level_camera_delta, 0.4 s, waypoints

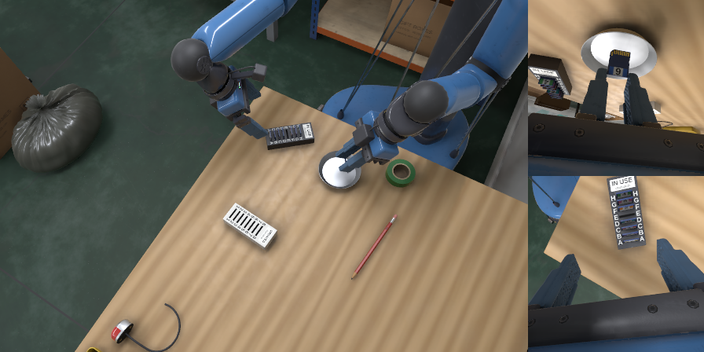R -54 784 528, 46 88 7, 15 0 -99, 94. L 139 820 425, -54 84 -8, 14 0 -99, 24. Camera 876, -4 90 43, 100 5 0

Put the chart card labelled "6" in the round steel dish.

R500500500 L487512498500500500498
